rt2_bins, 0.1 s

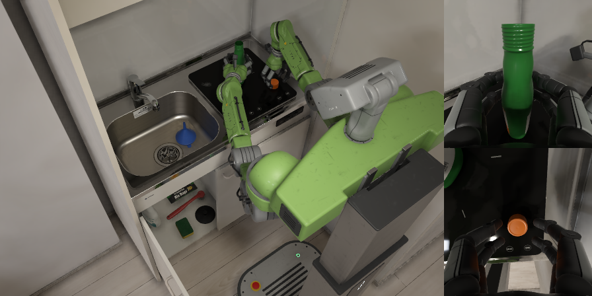R 643 -312 755, 0 0 -100, -7 -100 0, 52, tips 19 -34 147, 18 34 147, -18 33 147, -18 -33 147. L 766 -209 832, 69 -69 -22, -71 -71 0, 37, tips 18 28 146, 18 -25 146, -18 -27 146, -18 30 146. Camera -276 593 2004, 49 -33 -81, -57 -82 -1

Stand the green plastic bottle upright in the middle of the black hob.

0 128 128 132 128 128 128 158 128 128 128 128 128 128 128 128 128 128 128 128 128 128 128 128 128 128 211 128 128 128 128 128 128 128 128 128 128 128 128
